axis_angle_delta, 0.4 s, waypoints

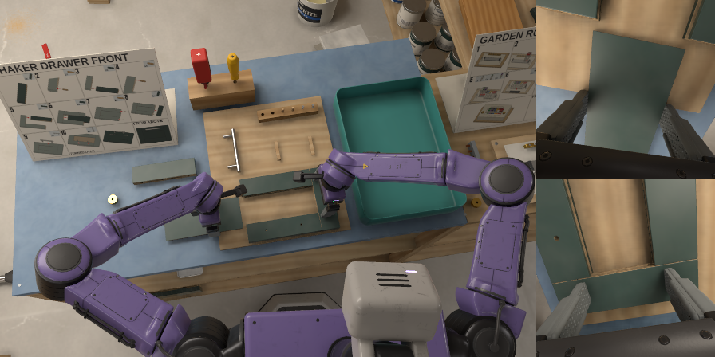R 445 -33 900, -1 11 -99, 99 12 0, 94. L 405 270 882, 0 2 -100, -99 -13 0, 90. Base. Camera 86 125 2066, 33 -1 -94, -4 -100 0

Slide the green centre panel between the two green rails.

right position: 0.0 -0.1 -0.6; rotation: 0.99 -0.10 0.05 0.4
left position: 0.1 -0.4 0.5; rotation: 0.91 0.40 0.12 0.4; gripper: 8.0
base: 0.0 0.0 -0.1
